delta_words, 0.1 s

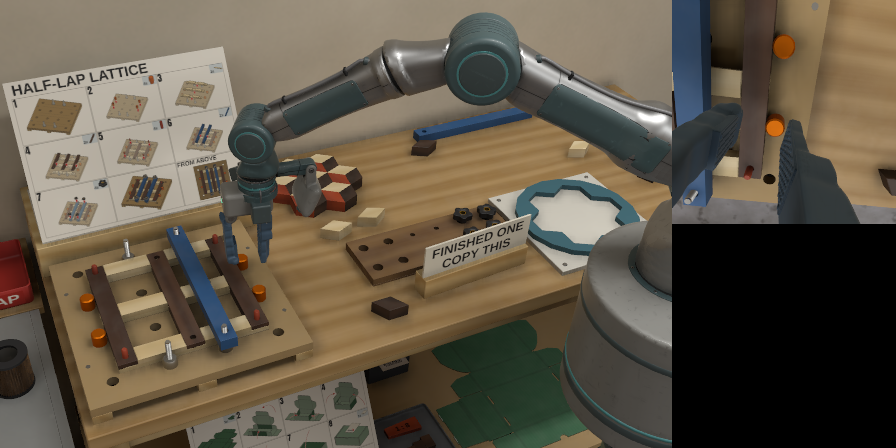R -113 952 1164, -1 100 1, 97 0 25, 37. Base. Camera 1077, 1 60 80, 100 -2 0

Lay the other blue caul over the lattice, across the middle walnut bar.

R right 38 away 54 cw 7 B500500500
